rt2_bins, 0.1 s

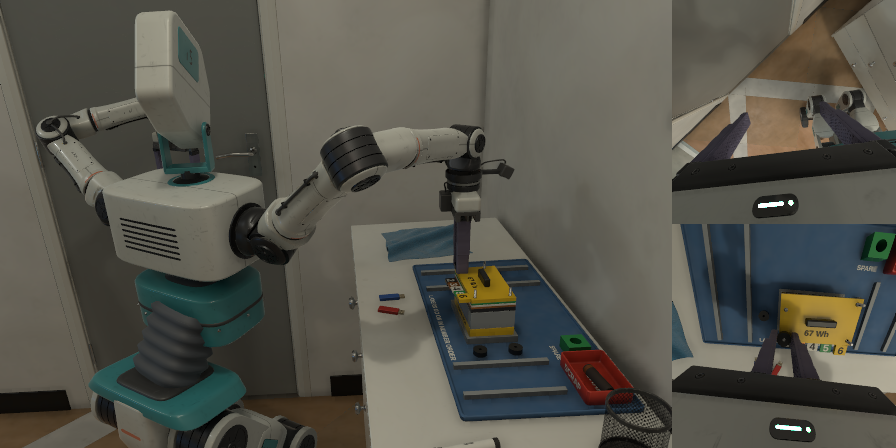R 261 -547 113, 0 0 -100, -88 -47 0, 24. L 334 338 157, 0 0 -100, 0 -100 0, 128. Base. Camera -716 -867 610, 79 50 -37, 52 -85 -6

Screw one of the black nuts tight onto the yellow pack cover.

0 128 128 128 128 128 82 222 128 128 128 128 128 128 0 128 128 128
